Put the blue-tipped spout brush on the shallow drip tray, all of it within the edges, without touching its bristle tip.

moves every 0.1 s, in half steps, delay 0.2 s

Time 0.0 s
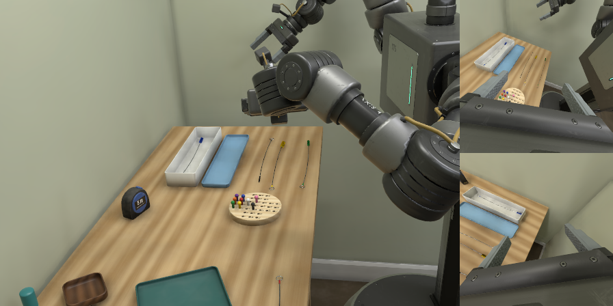C525 R516599647422562495469467589110e579498631 L519590497506547588600496495110e564582400

hold
B500500504
B500500514
B500500528
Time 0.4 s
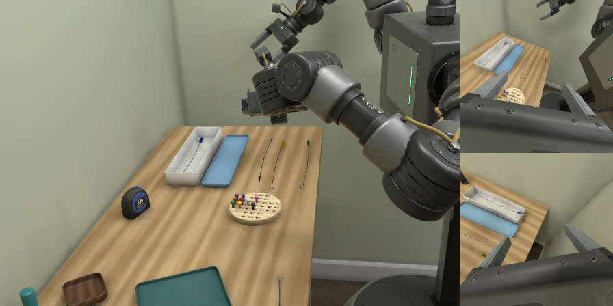C525 R516599647422562495469467589110e579498631 L519590497506547588600496495110e564582400

L500500496 B500500541
R498498496 B500500553
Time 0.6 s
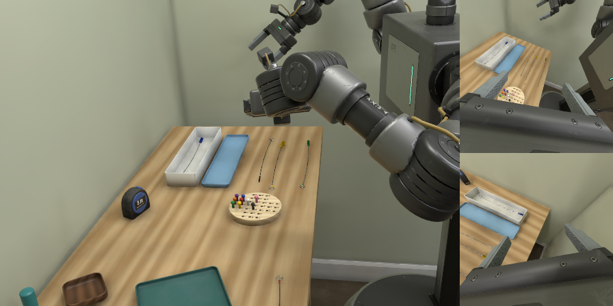C525 R514600645422562493466467588110e578498630 L521590495504547588600496498110e566582399

L502500496 B500500562
B500500569
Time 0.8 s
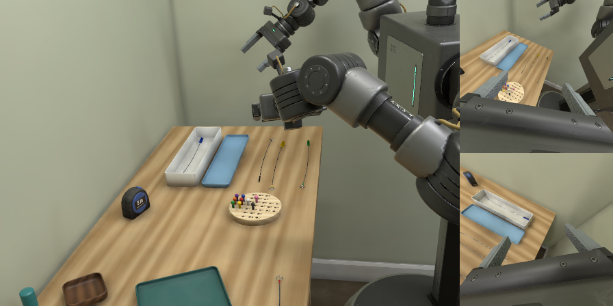C525 R507599636422562488461467586110e573498627 L524590487498547588600496504110e574582396

R500500498 B500500574
B500500578
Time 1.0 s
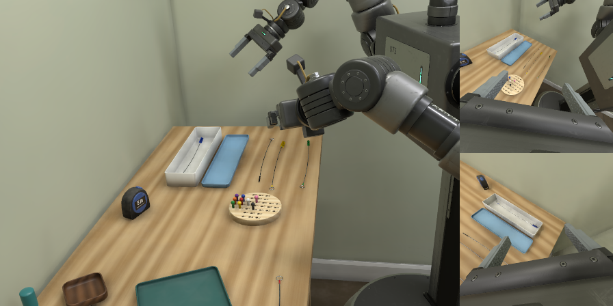C525 R499599624424562481453467582110e566498621 L530590477490547588599496514110e588582391

B500500576
B500500573
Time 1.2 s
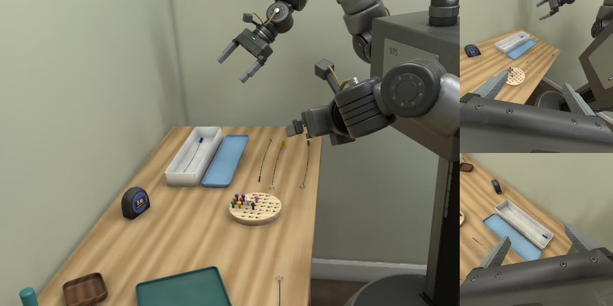C525 R491599608427562472444467576110e558498613 L539590466480547586597496525110e605582387

B500500568
B500500558
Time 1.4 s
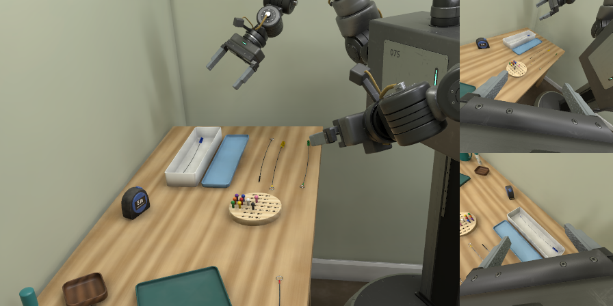C525 R485599591430562464436467569110e550499604 L548590456470547583593496535110e623582385

B500500549
R500500504 B500500537
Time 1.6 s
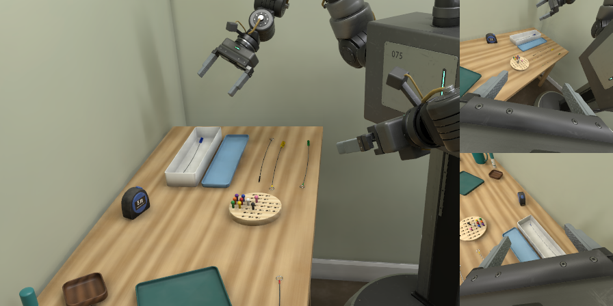C525 R481599577434562458429467562110e545499595 L557590448462547580590496544110e640582385

L498500502 B500500524
R500500504
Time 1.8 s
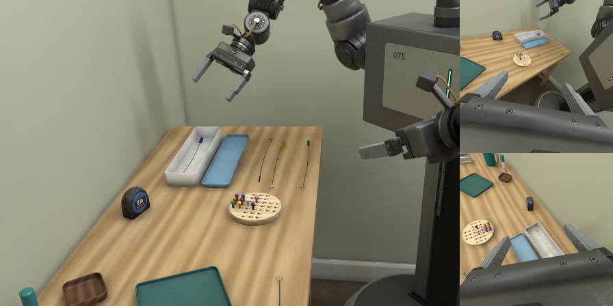C525 R479599566437562453425467557110e541499588 L564590443457547577586496550110e652582385

R500500504 L496500504
hold
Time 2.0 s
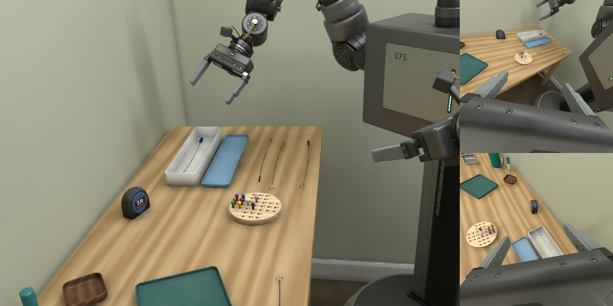C525 R479599562438562451423467555110e540498584 L567590441455547576585496553110e658582386

R500500502
hold
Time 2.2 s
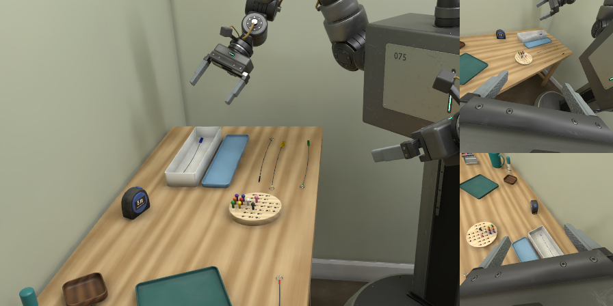C525 R479599562438562451423467555110e539498584 L566590441455547576585496553110e659582386

hold
hold
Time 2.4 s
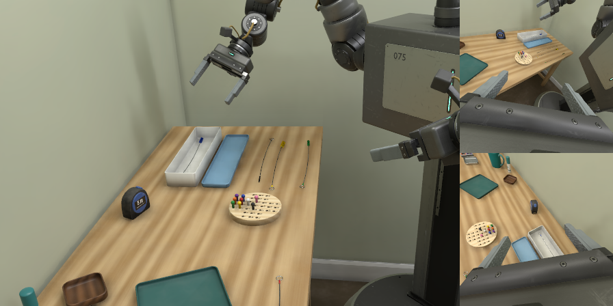C525 R479599563438562451423467555110e540498585 L566590441455547576585496553110e658582386

hold
R489516509e474514500
R476532520500500500491e444532499
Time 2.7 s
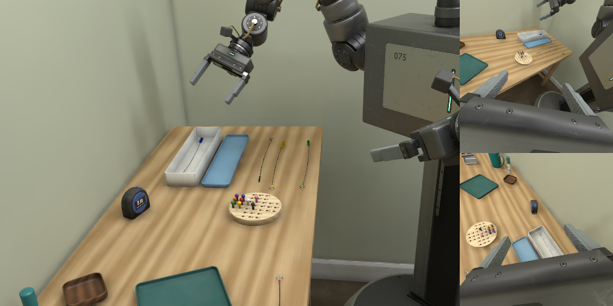C525 R479599563438562451424467555110e540498585 L566590441455547576585496553110e658582386

R459556535e409556503
R448572546502500498479e402566516
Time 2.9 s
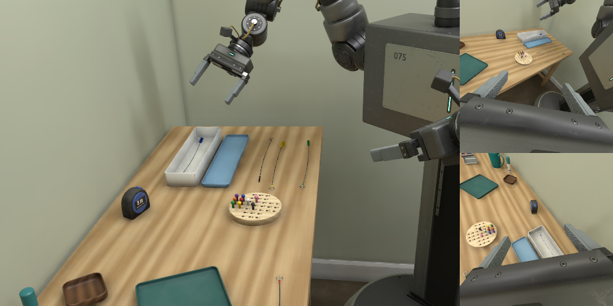C525 R478600563438562451424467555110e538499585 L566590441455547576585496553110e658582386

R452576546509496491500e421560504
R463566539518492481479e452540476
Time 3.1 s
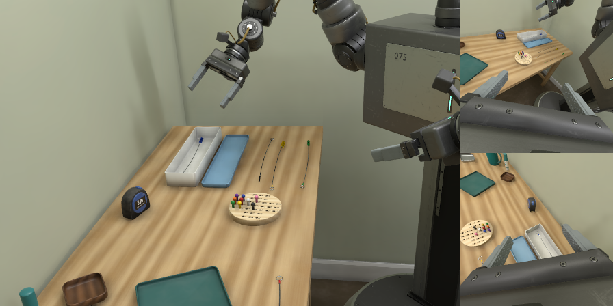C525 R475605566438562451424467555101e530504585 L566590441455547576585496553110e658582386

R475552530526490476500
R484542525530490474479
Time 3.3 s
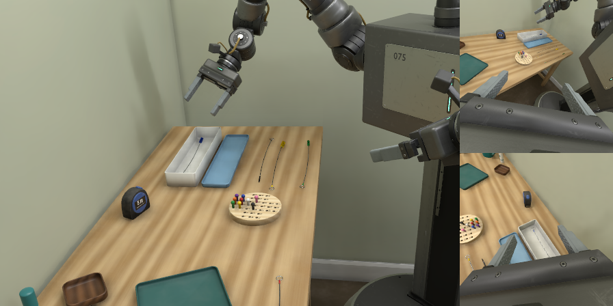C525 R469613571440565452422468554084e521511586 L566590441455547576585496553110e658583386

R486540523530490474500
R486542525528490472479
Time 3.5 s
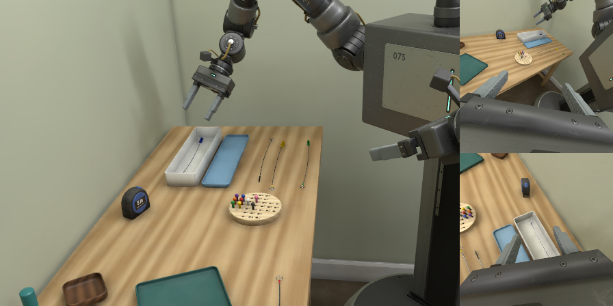C525 R466619574448573456418470548066e518514581 L566590442455547576585496553110e658582386

R486542525528490472500
R486540525528488472479
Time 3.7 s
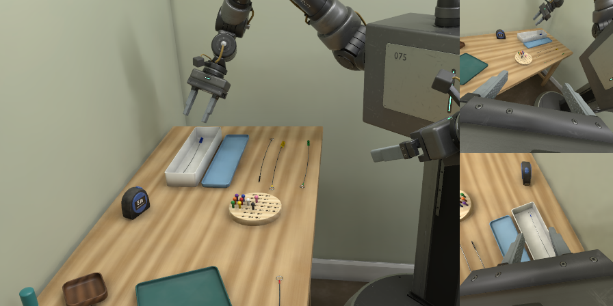C525 R465623576456582462413473542050e516516575 L566590441455547576585496553110e658582386

R488538523528488472500
R490538521528488472500
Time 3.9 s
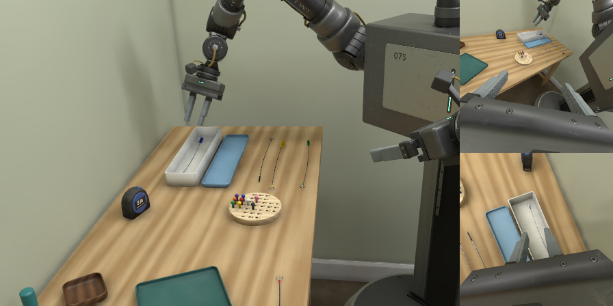C525 R464626578463587467410477538032e514519570 L566590441455547576585496553110e658582386

R490540521530490472500
R490540521528490474500e476546472
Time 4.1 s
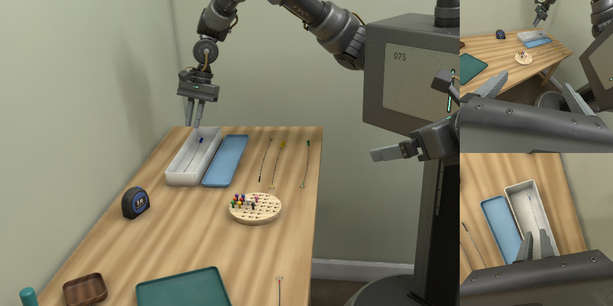C525 R462631581476594477406484531015e512523566 L566590441455547576585496553110e658582386

R490542521524490478500
R490542519520492482500
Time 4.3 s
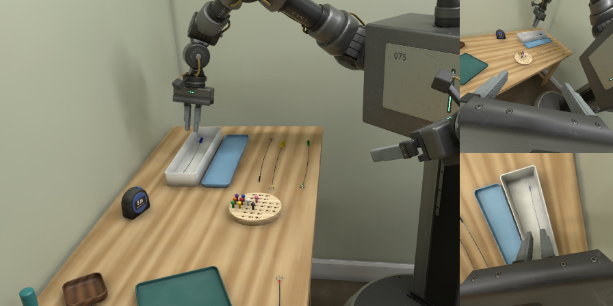C525 R461635583486598486404490526015e509528562 L566590441455547576585496553110e658582386

R493542513513496489500
R495536508506498495500
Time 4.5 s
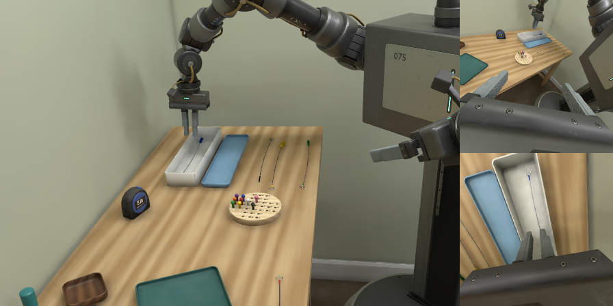C525 R460639585495600494402496522015e507533560 L566590441455547576585496553110e658582386

R498522504
hold
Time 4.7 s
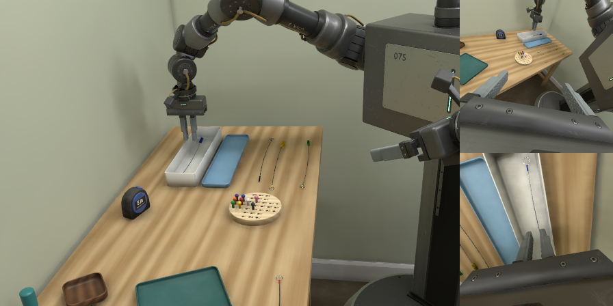C525 R459643587500600499402500520015e504538559 L566590441455547576585496553110e658582386

hold
hold
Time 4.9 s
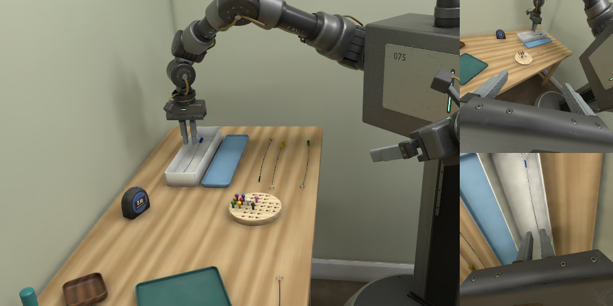C525 R459646587500600500402500519015e503540559 L566590441455547576585496553110e658582386

hold
R500502498
R500506498
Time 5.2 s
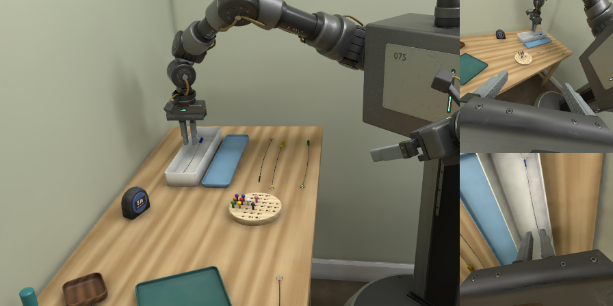C525 R459646587500600500402500519015e503540559 L566590441455547576585496553110e658582386

R500510498
R500512500
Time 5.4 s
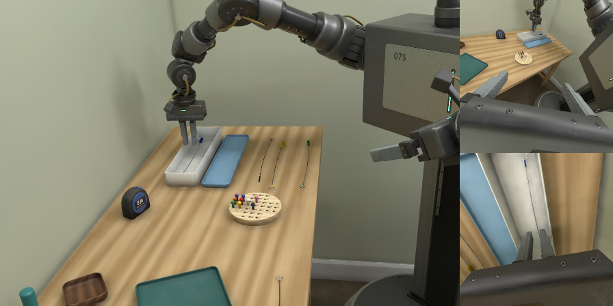C525 R459646587500600500402500519015e503540559 L566590441455547576585496553110e658582386

R500512500
R500512500
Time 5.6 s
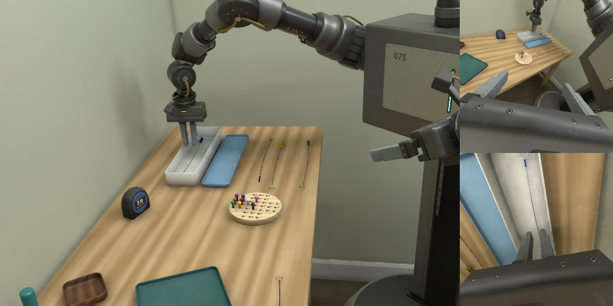C525 R459648587500600500402500519015e503541558 L566590441455547576585496553110e658582386

R500512500
R500512500
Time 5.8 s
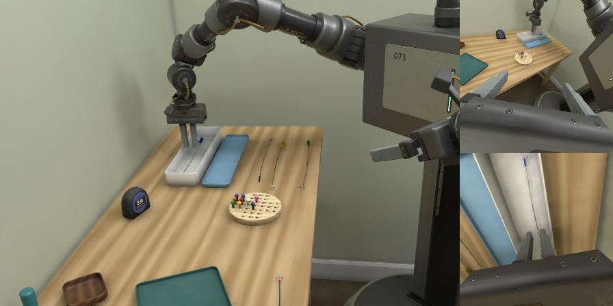C525 R459649587500600500402500519015e502542558 L566590441455547576585496553110e658582386

R500512500
R500512500
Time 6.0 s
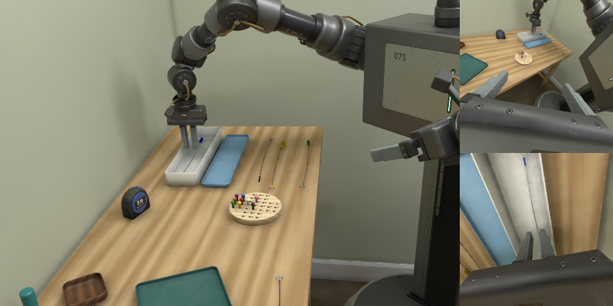C525 R459650587500600500402500519015e502543558 L566590441455547576585496553110e658582386

R500512500
R500512500
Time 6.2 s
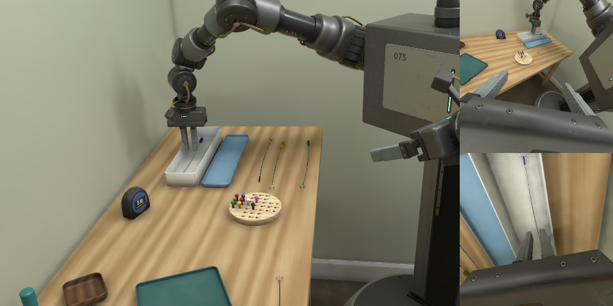C525 R459651587500600500402500519015e501544558 L566590441455547576585496553110e658582386

R500512500
R500512500
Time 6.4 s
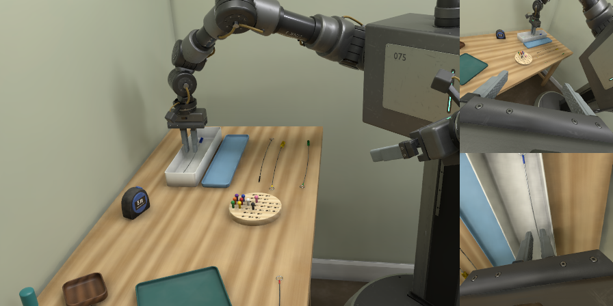C525 R459653587500600500402500519015e501544558 L566590441455547576585496553110e658582386

R500512500
R500512500
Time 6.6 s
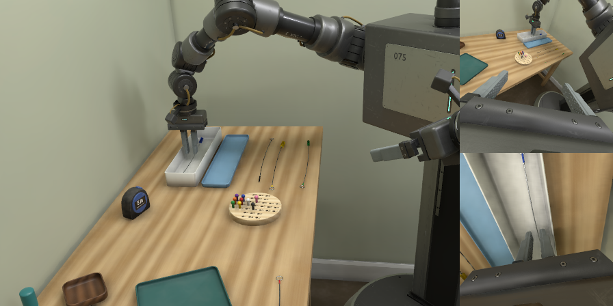C525 R459654587500600500402500519015e500545558 L566590441455547576585496553110e658582386

R500512500
R500510500
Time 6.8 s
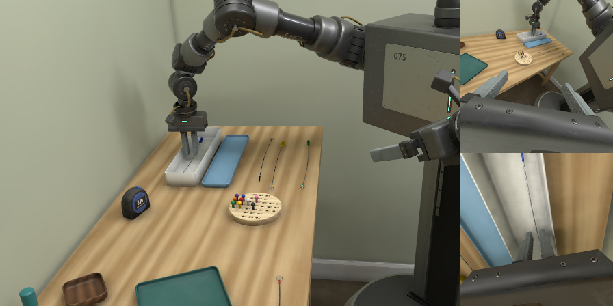C525 R459655587500600500402500519015e500546558 L566590441455547576585496553110e658582386

R502510500
R502512500
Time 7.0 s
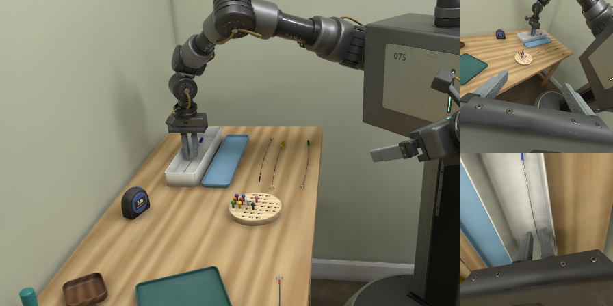C525 R459656587500600500402500519015e500547558 L566590441455547576585496553110e658582386

R500512500
R500512500
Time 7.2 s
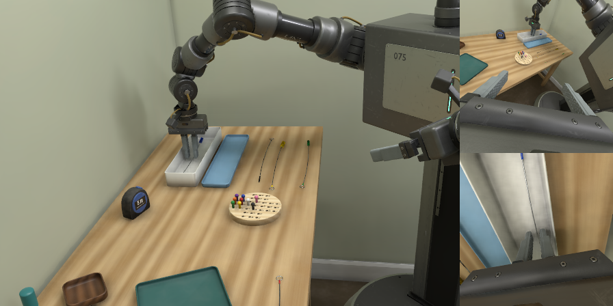C525 R459657587500600500402500519015e499548558 L566590441455547576585496553110e658582386

R500512502
R500512502e497518490
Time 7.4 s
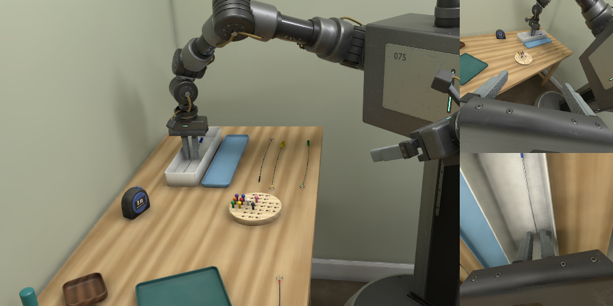C525 R459659587500600500402500519015e499549558 L566590441455547576585496553110e658582386

R500512500e497520488
R500500500e500498502
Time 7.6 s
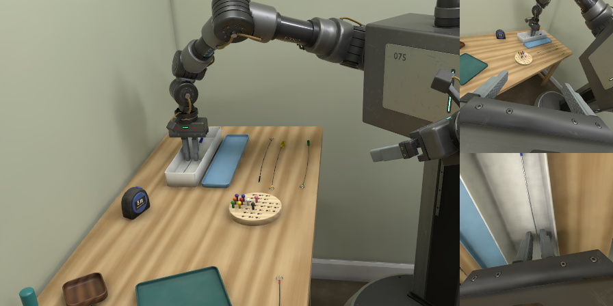C525 R459660587500600500402500519015e498550558 L566590441455547576585496553110e658582386

Re501488508
hold
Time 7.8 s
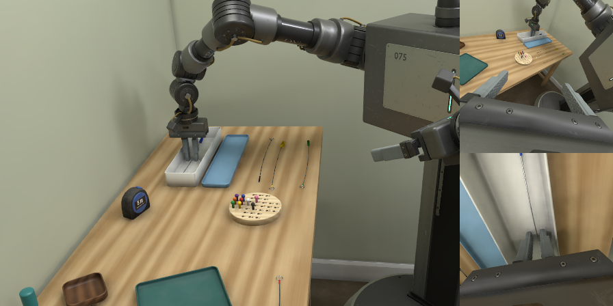C525 R459660587500600500402500520015e498552557 L567590441455547576585496553110e658582386

hold
hold
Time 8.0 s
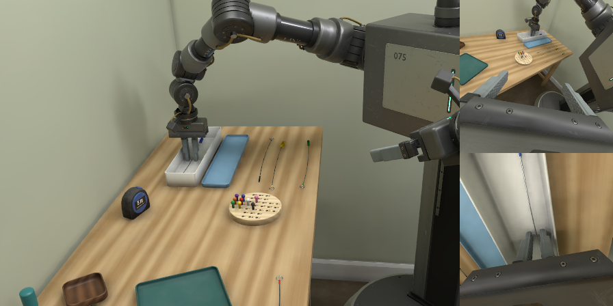C525 R459660587500600500402500519015e498550558 L566590441455547576585496553110e658582386

hold
R500500500500500500497
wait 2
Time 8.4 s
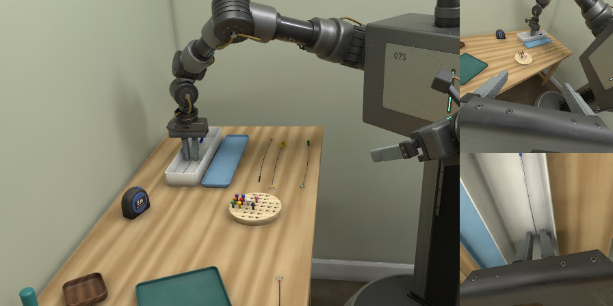C525 R459660587500600500402500519015e498550558 L566590441455547576585496553110e658582386

R500500500500500500497
hold
